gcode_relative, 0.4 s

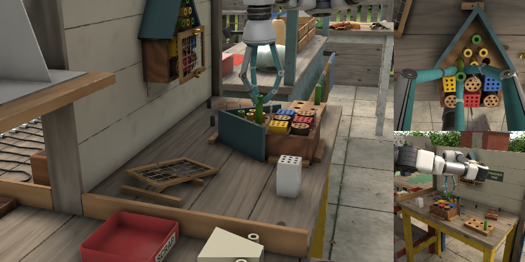R 472 -280 996, -2 -1 -100, -83 -56 2, 13, tips 0 -11 198, 12 8 199, -11 7 199. Base. Camera 738 821 1310, -9 -94 -34, -99 10 -2

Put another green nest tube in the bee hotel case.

G91 G1 X-0.5 Y0.5 Z-10.0 A0.0 B0.0 C0.0 S0.0
